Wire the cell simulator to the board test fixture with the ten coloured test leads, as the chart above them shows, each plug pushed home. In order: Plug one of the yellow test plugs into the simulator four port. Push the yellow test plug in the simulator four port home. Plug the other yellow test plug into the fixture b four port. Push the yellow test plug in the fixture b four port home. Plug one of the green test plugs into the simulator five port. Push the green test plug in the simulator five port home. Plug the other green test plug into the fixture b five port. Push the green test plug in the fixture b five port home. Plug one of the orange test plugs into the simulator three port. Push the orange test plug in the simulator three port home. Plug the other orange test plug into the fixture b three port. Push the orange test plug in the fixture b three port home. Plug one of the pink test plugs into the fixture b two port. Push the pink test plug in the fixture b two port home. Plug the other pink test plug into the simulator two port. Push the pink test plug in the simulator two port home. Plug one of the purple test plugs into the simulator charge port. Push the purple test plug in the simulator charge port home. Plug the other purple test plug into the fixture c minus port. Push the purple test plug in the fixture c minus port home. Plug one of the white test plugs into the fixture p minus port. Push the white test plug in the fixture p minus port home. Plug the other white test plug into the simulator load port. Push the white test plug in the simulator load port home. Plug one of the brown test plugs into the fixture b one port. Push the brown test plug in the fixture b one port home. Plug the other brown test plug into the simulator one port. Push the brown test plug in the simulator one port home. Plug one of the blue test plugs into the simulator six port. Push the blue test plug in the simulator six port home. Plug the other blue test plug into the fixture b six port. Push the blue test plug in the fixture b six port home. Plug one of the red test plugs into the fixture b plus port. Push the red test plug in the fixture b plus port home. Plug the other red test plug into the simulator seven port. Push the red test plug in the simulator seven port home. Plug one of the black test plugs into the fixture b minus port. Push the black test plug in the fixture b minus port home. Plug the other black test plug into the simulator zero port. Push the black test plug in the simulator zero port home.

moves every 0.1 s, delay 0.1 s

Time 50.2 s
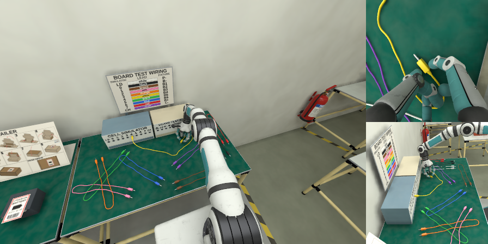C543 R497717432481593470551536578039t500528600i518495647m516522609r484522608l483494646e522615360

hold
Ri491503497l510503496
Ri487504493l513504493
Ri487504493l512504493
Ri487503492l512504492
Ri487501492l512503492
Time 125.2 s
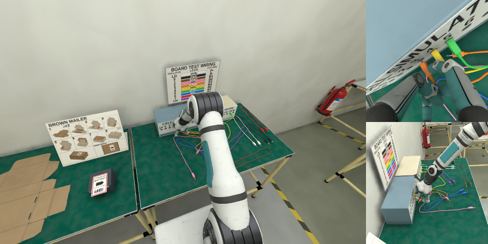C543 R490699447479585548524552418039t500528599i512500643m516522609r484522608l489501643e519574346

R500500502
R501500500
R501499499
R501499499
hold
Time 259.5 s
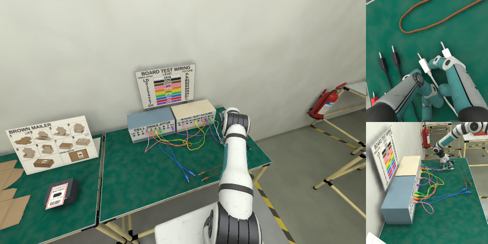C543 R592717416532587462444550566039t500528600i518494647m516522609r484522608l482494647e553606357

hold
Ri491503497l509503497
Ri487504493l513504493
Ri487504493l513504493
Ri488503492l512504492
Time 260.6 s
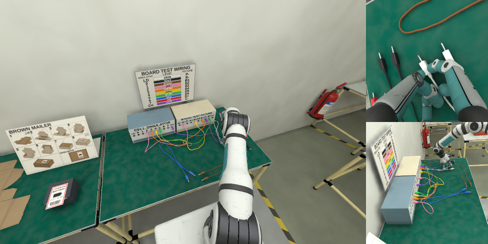C543 R591717416532587462444550566039t500528600i511499643m516522609r484522608l488498643e553606357

hold
R500496499
R500490499
R499476499501500501500
R498463500502503502500
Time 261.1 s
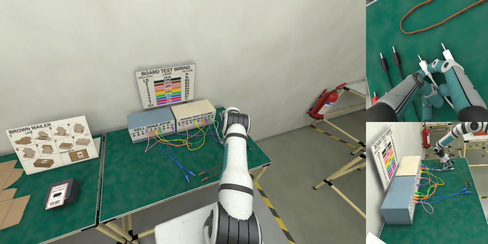C543 R591715416532587462444550566039t500528600i511499643m516522609r484522608l488498643e553602356

R494456501505510503500
R488458502507518505500
R480469504509530505500
R474483506511540505500
R470492507512546503500
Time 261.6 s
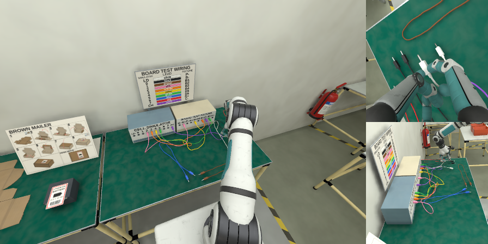C543 R584696418513593466469536588039t500528600i511498643m516522609r484522608l488498643e554588352

R467496507512549501500
R465498506510550499500
R465498506508550498500
R465499506505550499500
R465499505503550500500
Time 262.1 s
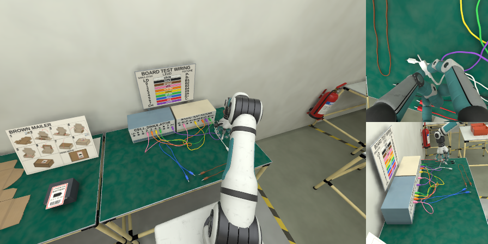C543 R565694423491598484554518582039t500528600i511498643m516522609r484522608l488498643e551579348

R465499505501550500500
R465498505500550501500
R464499505500549503500
R464499505500549505500
R463500504501550508500
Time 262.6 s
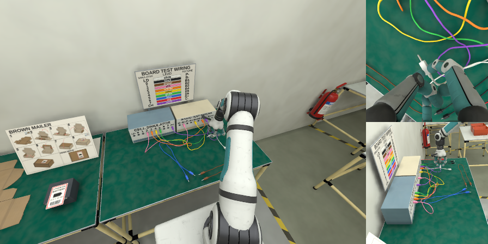C543 R546694426480598499598520505039t500528600i511498643m516522609r484522608l488498643e545572345

R464499504503550509500
R463499504505549509500
R462500504507548509500
R463501507508545508500
R466502511509539506500
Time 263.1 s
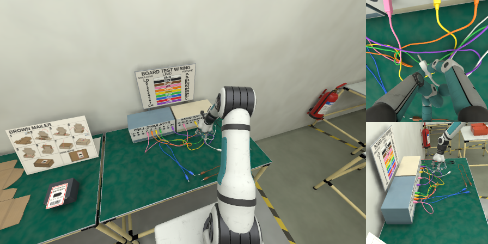C543 R525695430476593529560537429039t500528600i511498643m516522609r484522608l488498643e536564340

R473505517508528505500
R480507522507517504500
R487507523505508502500
R491505519503502500500
R495502513
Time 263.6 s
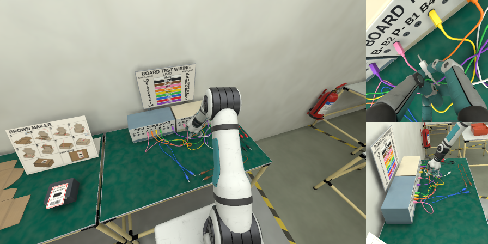C543 R514698441485587547527549417039t500528600i511498643m516522609r484522608l488498643e529569343

R498500506
R500500502
hold
hold
hold
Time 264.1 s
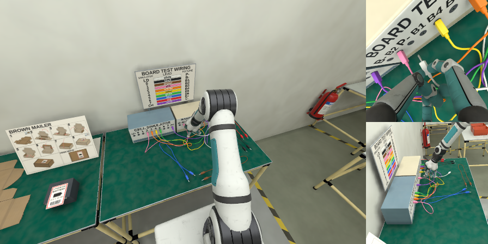C543 R513699444485587547527550418039t500528600i511498643m516522609r484522608l488498643e528571344

hold
hold
R500499500501500501500
R500499501502500501500
R499500505502500501500
R497500510502500501500
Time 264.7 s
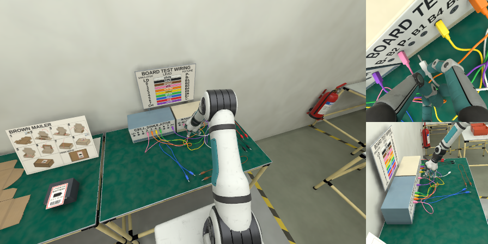C543 R512699445484586549527551418039t500528600i511498643m516522609r484522608l488498643e528571345

R495499514
R495499515
R495498514
R497498512501500500500
R498497508
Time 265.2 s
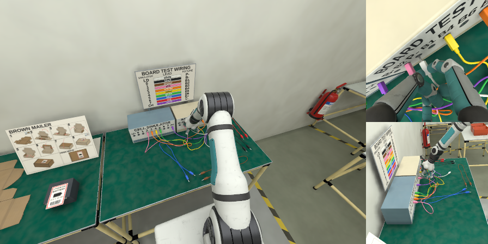C543 R510699453483585550527552419039t500528600i511500643m516522609r484522608l488499643e527576348

R499498505
R499500503
R500501502
R500500500
R501499498
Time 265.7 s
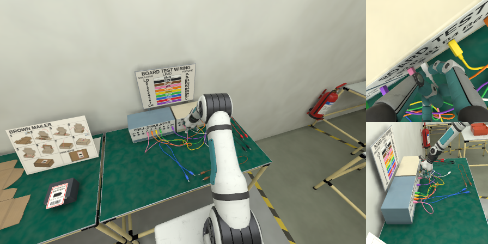C543 R509699455483585550527553419039t500528600i511502643m516522609r484522608l488501642e527577349

hold
hold
hold
Ri506498500l494498500
hold
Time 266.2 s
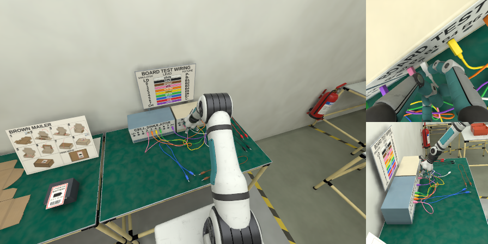C543 R509699454483585550527553419039t500528600i511501643m516522609r484522608l488500643e527576348

Ri506497500l494497500
Ri506497500l494497500
Ri506498500l494498500
Ri504499499l494499499
Ri502500500l493500499
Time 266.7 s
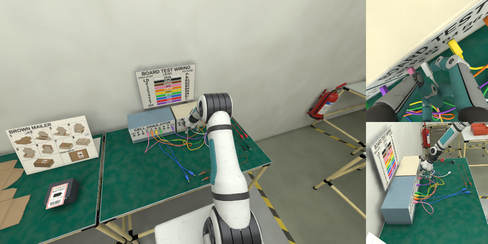C543 R509699454483585550527553420039t500528600i520497642m516522609r484522608l482496641e527576348

Rl492501500
Rl492501502
Ri499500500l492502504
Rl497503503
Rl500504502
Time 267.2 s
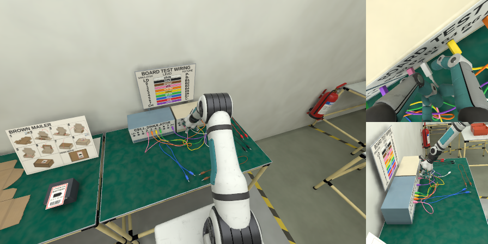C543 R509699454483585551526553420039t500528600i521497642m516522609r484522608l478496640e527576348

Rl502504501
R501501495499499500500l502503501
R503502491498499499500l500501502
R504502490498499499500l497499503
R503501491498499499500l494496503
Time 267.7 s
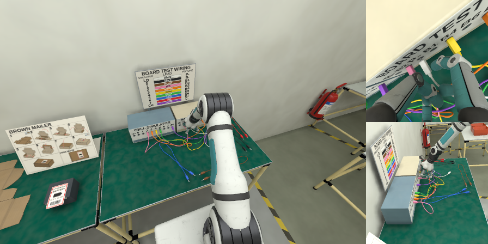C543 R510700452483586549528551419039t500528600i520497642m516522609r484522608l481499642e527575347

Ri499499501l498496502
Rl499496502
R501499499l500496502
Rl501498501
Ri493499500l503499501
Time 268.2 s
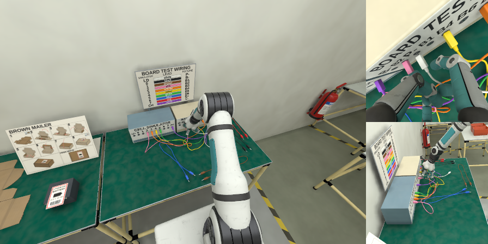C543 R511700450484587547528550418039t500528600i520496643m516522609r484522608l479493645e527575347

Ri492500499l506502500
Ri492501498l509503497
Ri491502497l510504495
Ri491503496l511504495
Ri491503496l509504495
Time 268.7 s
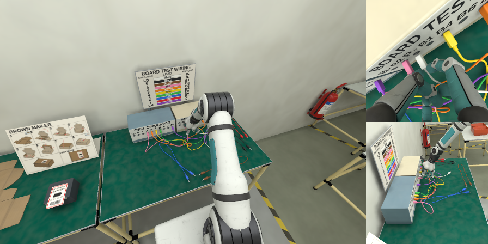C543 R511700450484587547528550418039t500528600i510497642m516522609r484522608l489497642e527575347

Ri490502495l510503495
Rl510503494
hold
Ri490501494
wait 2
R500499501
